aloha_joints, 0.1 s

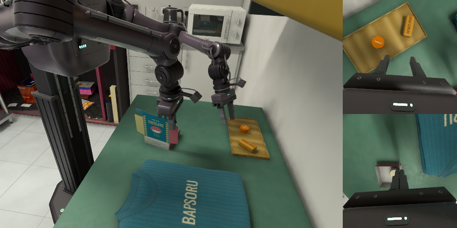R joints 106 21 -116 96 -60 13 164, 492 -37 132, 4 13 -99, 5 -99 -13, 0. L joints 66 38 -70 74 -61 -20 93, 655 186 78, 39 -19 -90, -34 -94 4, 53. Torso joints 739. Base. Camera 724 -603 568, -33 78 -53, 91 41 4
[1.147, 0.668, -1.221, 1.283, -1.064, -0.354, 1.615, 0.48, 1.854, 0.362, -2.027, 1.680, -1.049, 0.219, 2.859, 0.00, 0.739, 0.000, 0.000, 0.000]

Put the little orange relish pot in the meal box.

[1.218, 0.560, -1.229, 1.028, -1.102, -0.387, 1.663, 0.48, 1.855, 0.363, -2.026, 1.681, -1.050, 0.220, 2.859, 0.00, 0.739, 0.000, 0.000, 0.000]
